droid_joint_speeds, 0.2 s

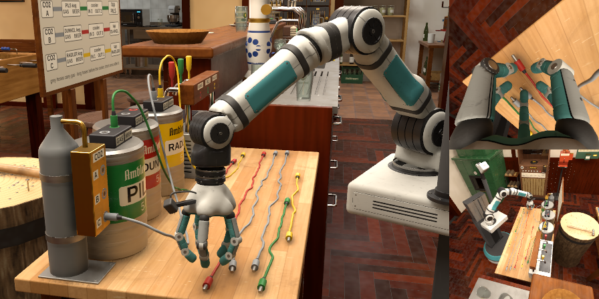R joints -66 39 83 6 54 129, 297 592 60, -5 11 -99, 40 -91 -12, 48, tips 0 -33 146, 31 -10 147, 19 26 147, -19 26 146, -31 -10 147. Torso joints 513. Base. Camera -281 1355 547, 56 -79 -27, -82 -58 0

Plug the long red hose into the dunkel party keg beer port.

[0.00, 0.02, 0.00, 0.00, -0.02, 0.00, 0.69, 0.000, 0.000, 0.000, 0.000, 0.000, 0.000, 0.000, 0.000, 0.000, 0.000, 0.000, 0.000, 0.000, 0.000, 0.000, 0.000, 0.000, 0.000, 0.00]
